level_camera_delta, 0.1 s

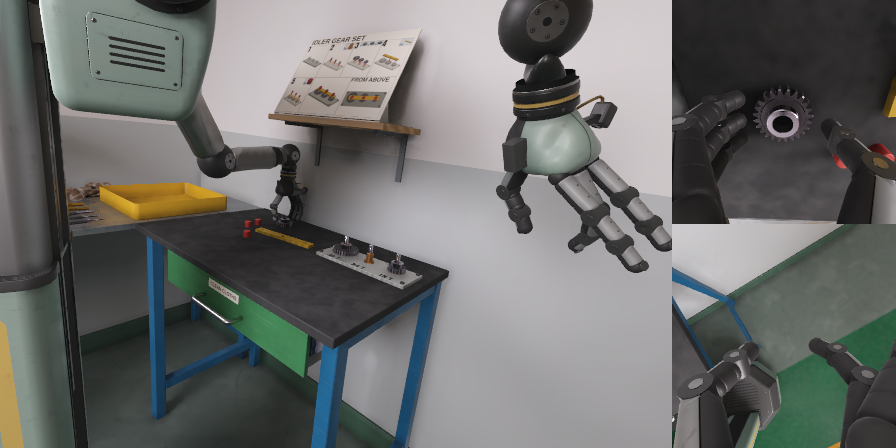R 274 87 410, 38 91 18, 42 1 -91, 50, tips 0 -35 145, 23 102 129, 0 33 147, -23 103 129. L -157 329 1276, 0 100 1, -66 1 -75, 75, tips 0 47 145, 23 -45 147, 0 -46 146, -23 -45 147. Base. Camera 1153, 3 25 97, 99 -11 0

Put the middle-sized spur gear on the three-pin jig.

R500500500500500500501t500500500i500501500m500500500r500500500 L499506501500500500501t500500500i500499500m500499500r500499500 B500500500
